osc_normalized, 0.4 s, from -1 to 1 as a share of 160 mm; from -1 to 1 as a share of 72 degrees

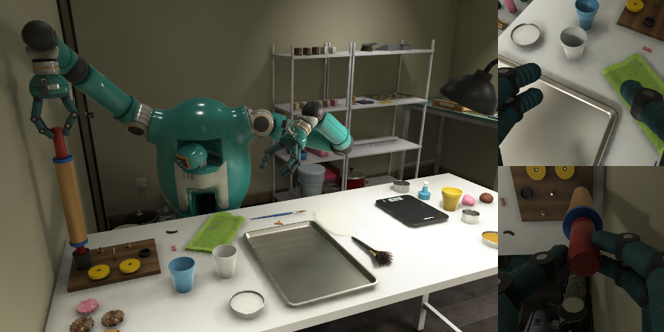R 507 -326 428, 0 0 -100, 30 -96 0, 17, tips 0 -17 145, 12 17 146, -12 18 146. L 402 250 265, 51 -60 -61, -76 -64 -1, 65, tips 0 42 145, 12 -40 146, -12 -40 146. Base. Camera 1489 131 652, -94 4 -33, 5 100 -3

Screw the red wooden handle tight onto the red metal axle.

[0.011, -0.001, -0.001, -0.002, -0.003, -0.503, 0.96, 0.000, -0.074, 0.033, 0.000, 0.062, 0.021, 0.000, 0.052, 0.021, 0.000, 0.000, 0.000, 0.000, 0.000, 0.000, -0.04, 0.000, 0.000, 0.000, 0.000, 0.000, 0.000, 0.000, 0.000, 0.000, 0.000, 0.000, 0.000]
